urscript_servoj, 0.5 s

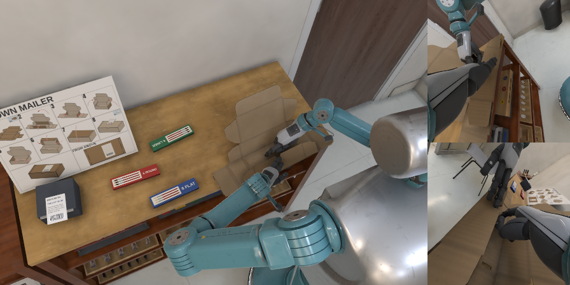R joints 32 14 -41 91 53 -70 -54, 445 -12 809, 16 4 -99, 0 100 5, 0, tips 33 78 95, 28 112 120, 5 40 64. L joints 37 54 -76 128 27 -48 25, 320 116 811, 1 -1 -100, -59 81 -2, 33, tips 56 -104 74, 27 -144 97, 10 -159 94. Torso joints 326. Base. Camera -40 516 1964, 45 -23 -87, -40 -91 3
servoj([0.5656, 0.2453, -0.7126, 1.5821, 0.9208, -1.2141, -0.9470]) # right
rq_move(255) # right
set_thumb([0.033, 0.078, 0.095]) # right
set_index([0.028, 0.112, 0.120]) # right
set_middle([0.005, 0.040, 0.064]) # right
servoj([0.6487, 0.9374, -1.3181, 2.2327, 0.4714, -0.8365, 0.4353]) # left
rq_move(168) # left
set_thumb([0.056, -0.104, 0.074]) # left
set_index([0.027, -0.144, 0.097]) # left
set_middle([0.010, -0.159, 0.094]) # left
set_torso([0.326])
set_base([0.000, 0.000, 0.0000])

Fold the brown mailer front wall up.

servoj([0.5728, 0.2393, -0.7367, 1.5651, 0.8912, -1.2310, -0.9440]) # right
set_index([0.033, 0.099, 0.125]) # right
set_middle([0.005, 0.040, 0.065]) # right
servoj([0.6081, 1.0329, -1.3169, 2.3700, 0.4433, -0.8475, 0.4506]) # left
rq_move(175) # left
set_thumb([0.055, -0.104, 0.075]) # left
set_middle([-0.008, -0.153, 0.102]) # left
set_base([0.000, 0.000, -0.0001])
